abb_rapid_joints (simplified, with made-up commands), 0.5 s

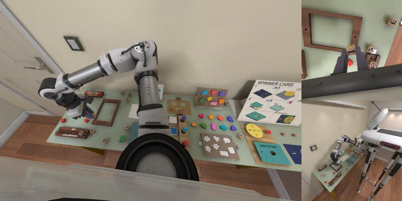R joints -6 106 -97 114 -77 86 6, 462 367 105, 6 -14 -99, -93 -37 0, 20. Torso joints 521. Base. Head 7 54. Camera 242 9 604, 58 7 -81, 12 -99 0
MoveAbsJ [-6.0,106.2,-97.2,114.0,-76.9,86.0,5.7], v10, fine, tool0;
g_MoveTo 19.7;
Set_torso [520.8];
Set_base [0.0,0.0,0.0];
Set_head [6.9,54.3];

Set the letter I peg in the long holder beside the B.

MoveAbsJ [-22.9,103.3,-101.3,103.8,-74.7,83.4,32.0], v300, fine, tool0;
g_MoveTo 0.0;
